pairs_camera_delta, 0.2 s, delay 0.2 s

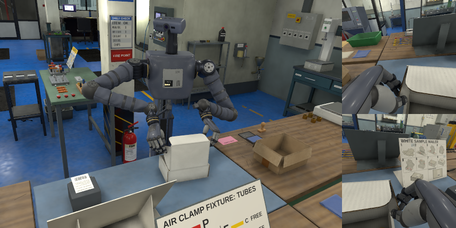R -31 174 1275, 42 88 20, -19 30 -94, 8, tips 17 35 125, 22 62 127, 4 55 125, -12 52 122, -27 52 109. L 187 157 1349, -32 95 -5, -75 -22 62, 7, tips 17 -35 125, 20 -60 127, 5 -54 126, -13 -50 122, -27 -51 110. Base. Camera 851, 6 -91 -41

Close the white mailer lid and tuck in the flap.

R: position x=+24 y=-3 z=+15 rotation rx=+0.7 ry=-7.5 rz=-3.3 grip=+28 thumb thumb_x=-4 thumb_y=-17 thumb_z=-1 index index_x=+0 index_y=+11 index_z=-3 middle middle_x=+0 middle_y=+14 middle_z=+0 ring ring_x=+0 ring_y=+16 ring_z=+0 little little_x=-1 little_y=+18 little_z=+0 | L: position x=-27 y=+0 z=-3 rotation rx=-0.5 ry=+7.5 rz=+3.9 grip=+29 thumb thumb_x=-3 thumb_y=+16 thumb_z=-1 index index_x=+1 index_y=-13 index_z=-2 middle middle_x=-1 middle_y=-15 middle_z=+0 ring ring_x=+0 ring_y=-21 ring_z=+0 little little_x=-1 little_y=-19 little_z=+0 | base forward=+0 left=+0 turn_left=+0.0
